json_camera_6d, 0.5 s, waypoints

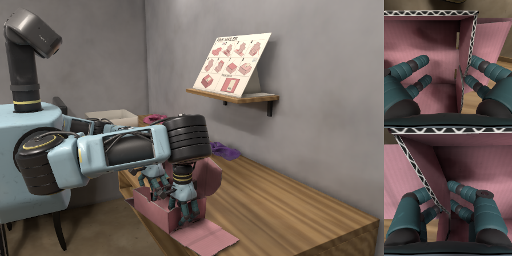R -27 294 972, 1 97 23, -63 -17 76, 0, tips 18 -8 127, 19 5 127, -19 6 127, -19 -8 128. L -136 243 1092, 2 97 23, -63 -16 76, 54, tips 19 35 118, 19 -35 118, -19 -35 118, -19 36 118. Base. Camera 528, 0 -97 -24
{"right": {"position": [-0.027, 0.294, 0.972], "rotation": [-0.775, 0.157, -0.612, -0.631, -0.171, 0.756], "gripper": 0.000, "thumb": [0.018, -0.008, 0.127], "index": [0.019, 0.005, 0.127], "middle": [-0.019, 0.006, 0.127], "ring": [-0.019, -0.008, 0.128]}, "left": {"position": [-0.136, 0.243, 1.092], "rotation": [-0.780, 0.159, -0.605, -0.625, -0.164, 0.763], "gripper": 0.054, "thumb": [0.019, 0.035, 0.118], "index": [0.019, -0.035, 0.118], "middle": [-0.019, -0.035, 0.118], "ring": [-0.019, 0.036, 0.118]}, "base": [0.000, 0.000, 0.000]}

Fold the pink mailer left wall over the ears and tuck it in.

{"right": {"position": [-0.026, 0.309, 0.975], "rotation": [-0.775, 0.153, -0.613, -0.632, -0.174, 0.755], "gripper": 0.000, "thumb": [0.018, 0.002, 0.124], "index": [0.019, -0.010, 0.119], "middle": [-0.019, -0.010, 0.119], "ring": [-0.019, 0.009, 0.119]}, "left": {"position": [-0.090, 0.247, 1.067], "rotation": [-0.770, 0.292, -0.567, -0.468, 0.346, 0.813], "gripper": 0.054, "thumb": [0.019, 0.035, 0.119], "index": [0.019, -0.035, 0.118], "middle": [-0.019, -0.035, 0.118], "ring": [-0.019, 0.036, 0.117]}, "base": [0.000, 0.000, 0.000]}
